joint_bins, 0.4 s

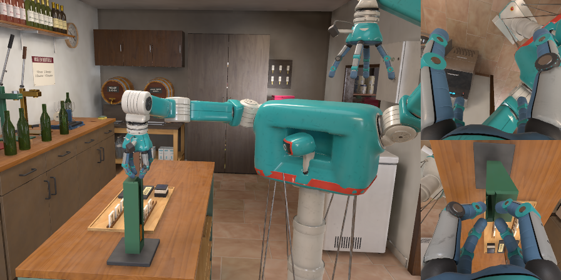R joints 84 48 -62 54 84 -105 123, 586 -344 266, -4 -6 -100, -18 -98 7, 21, tips 0 -18 123, 17 0 123, 0 17 123, -17 0 123. L joints 135 64 -75 92 -40 115 -20, 299 193 570, 0 0 -100, 0 -100 0, 126, tips 0 73 123, 73 0 123, 0 -73 123, -73 0 123. Torso joints 566. Base. Camera 1268 394 574, -80 -56 -20, -57 82 2

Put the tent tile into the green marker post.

114 162 139 157 134 126 125 69 128 128 128 128 128 128 128 128 128 128 128 128 128 128 128 128 128 128 128 255 128 128 128 128 128 128 128 128 128 128 128 128 128 128 128 128
